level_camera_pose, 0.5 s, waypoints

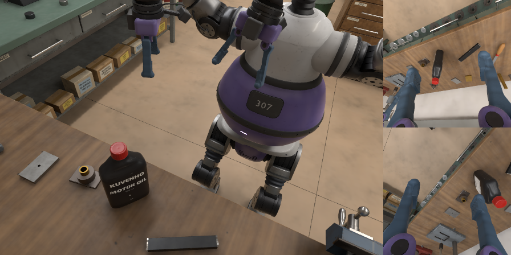R -81 379 577, 0 100 0, -4 0 -100, 90. L 129 349 508, -25 96 -16, 81 11 -58, 100. Camera 713, 4 73 68, 100 -6 0
R480595394500600500496500400090 L532587377475596484581511442100

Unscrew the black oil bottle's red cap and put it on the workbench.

R475599382500600500417500444082 L516608371454584470570514430100
